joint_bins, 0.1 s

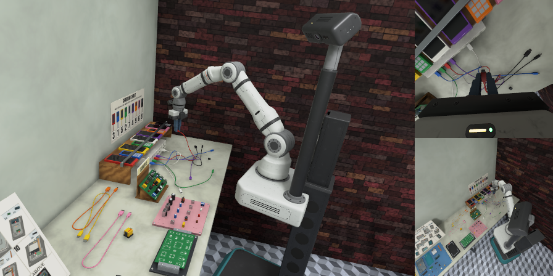R joints 9 43 80 0 58 6, 679 -95 971, -2 0 -100, -25 -97 0, 11. Torso joints 532. Base. Camera -156 1207 1549, 40 -84 -37, -87 -47 12

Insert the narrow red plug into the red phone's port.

119 123 135 127 126 126 0 128 128 128 128
